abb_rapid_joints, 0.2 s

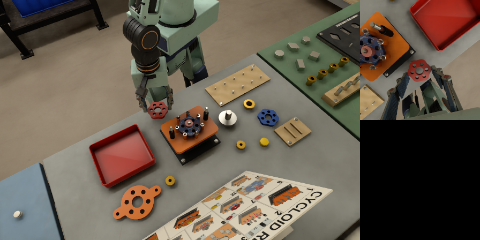R joints 27 25 -35 141 40 22 -56, 185 -261 68, 0 -1 -100, -66 -75 0, 69. Torso joints 422. Base. Camera 566 -515 682, -39 36 -85, 73 69 -4
MoveAbsJ [26.7,25.2,-35.4,141.1,40.3,22.5,-56.4], vmax, fine, tool0;
g_MoveTo 69.2;
Set_torso [422.2];
Set_base [0.0,0.0,0.0];

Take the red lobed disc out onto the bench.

MoveAbsJ [36.5,29.4,-25.7,141.5,48.5,16.5,-65.4], vmax, fine, tool0;
g_MoveTo 59.7;
